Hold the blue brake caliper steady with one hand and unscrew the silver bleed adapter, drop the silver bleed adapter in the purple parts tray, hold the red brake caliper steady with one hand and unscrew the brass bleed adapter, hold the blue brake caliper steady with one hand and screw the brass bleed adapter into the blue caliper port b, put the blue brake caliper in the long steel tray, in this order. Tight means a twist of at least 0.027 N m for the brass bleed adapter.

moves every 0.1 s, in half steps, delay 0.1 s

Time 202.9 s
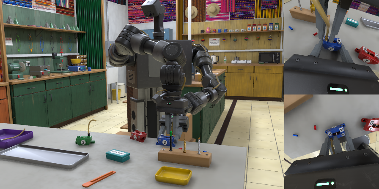C508 R525576503500600500410500544016e487487549 L521582504464540416408500540054e592552609

R502498501500382500500e500500500
R500500500500380500500
R500500500500380500500e500498500
R500500500500380500500e498502499
R500500500500380500500e494506498
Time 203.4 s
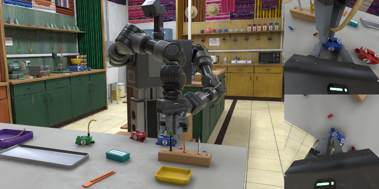C508 R525575503500600500417500444016e487486550 L521582504463540416408500540054e592552609

R498500499500380500500e498500499
R499500502500380500500e496502499
R500500500500380500500e500500500
R500500500500378500500e500500500
R500500500500382500500
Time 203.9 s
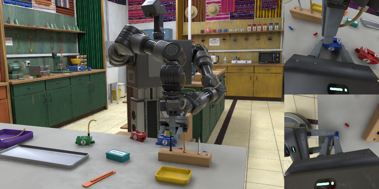C508 R525575503500600500507500400016e486487549 L521582504464540416408500540054e592552609

R502498501500382500500
R500498500500404500500
R500500500500450500500
hold
hold
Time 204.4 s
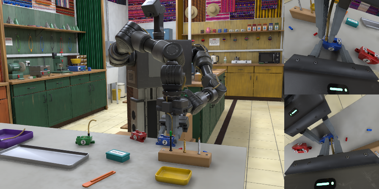C508 R525575503500600500579500439016e487484550 L521582504463540416408500540054e592552609

R499500502500502500484
hold
R500498500500500500500
hold
hold
